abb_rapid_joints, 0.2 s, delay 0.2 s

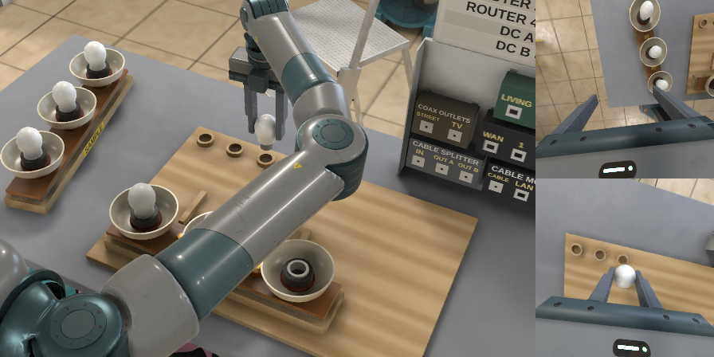R joints 92 23 -85 70 -91 96 -136, 736 -152 976, 1 0 -100, 5 -100 0, 46. L joints -28 135 37 90 129 -90 25, 564 411 1205, 0 0 -100, 0 -100 0, 128. Torso joints 663. Base. Camera -264 -633 1917, 65 31 -70, 43 -90 -1
T_ROB_R: MoveAbsJ [92.3,22.8,-84.5,69.8,-90.7,96.4,-136.2], vmax, fine, tool0;
T_ROB_R: g_MoveTo 46.1;
T_ROB_L: MoveAbsJ [-27.9,135.1,36.6,89.8,128.7,-89.8,24.9], vmax, fine, tool0;
T_ROB_L: g_MoveTo 128.0;
Set_torso [663.0];
Set_base [0.0,0.0,0.0];

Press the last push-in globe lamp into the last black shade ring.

T_ROB_R: MoveAbsJ [96.6,36.4,-82.3,91.5,-84.5,101.3,-127.2], vmax, fine, tool0;
T_ROB_R: g_MoveTo 34.1;
Set_base [0.1,-0.1,0.0];
